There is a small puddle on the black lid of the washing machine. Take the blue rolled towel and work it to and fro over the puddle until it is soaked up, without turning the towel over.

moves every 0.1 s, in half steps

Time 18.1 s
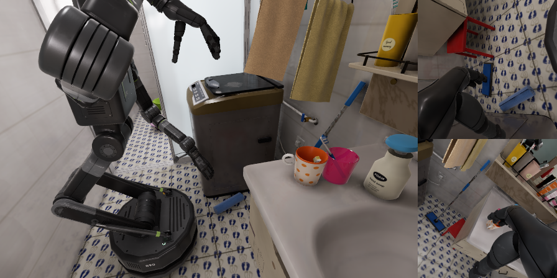C532 R490520399500600500599500516096t515488623i521606624m504606625r487607622l472604602e459508326 L477697477511590541442472577096t515512623i521394624m504393625r487393622l472397603e404610518

R503554503e525564505 L498556501498500501500e502550496
R501550502e524560506 L498552501e502550499
R500544503e524556506 L498544501e498550501
R500542503501500502500e524554506 L498542501e498548504
R500544503e524554506 L498544501e498550501
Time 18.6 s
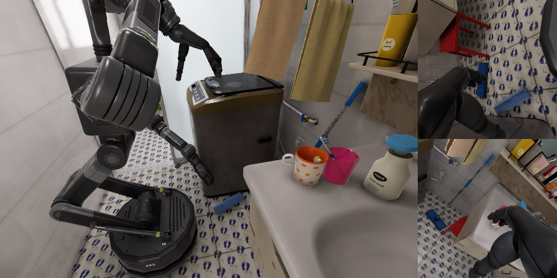C532 R490533399499600500599501516096t515488623i521606624m504606625r487607622l472604602e465523327 L476710477511591541442472577096t515512623i521394624m504393625r487393622l472397603e404623518

R501544502e524552506 L498542501501500502500e500550503
R501544502498500501500e525552508 L497544500e500550503
R500542503e525550508 L500542500e498550504
R500540503e525548508 L500542500e497552505
R500542503e521548506 L498544501e497554505
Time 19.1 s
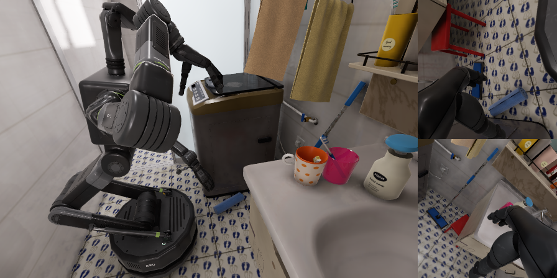C532 R491545399498600500599502516096t515488623i521606624m504606625r487607622l472604602e471537329 L476722477510590541442471577096t515512623i521394624m504393625r487393622l472397603e404635519

R500546503e518548503 L498546501e498554504
R500544503e514544501 L500544500e498554504
R498542501e513542500 L500542500e498554504
R498544501e511542498 L498544501e497554505
R498544501e509542498 L498546501e498554504
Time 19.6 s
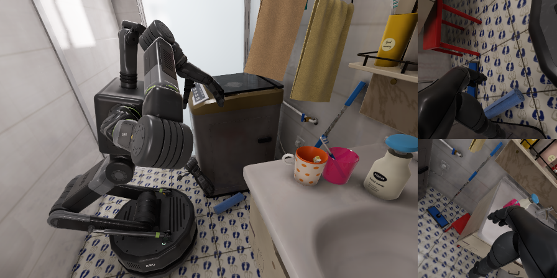C532 R491556400498600500599502515096t515488623i521606624m504606625r487607622l472604602e475548329 L475733477510591541442471577096t515512623i521394624m504393625r487393622l472397603e403649520

R498542501e509540498 L500544500e498554504
R497540503e510538499 L500540500e497554505
R497540503e510538499 L501540502e497554505
R496540501e507540499 L501542502e495556504
R496540501e506540498 L500542500e497556503
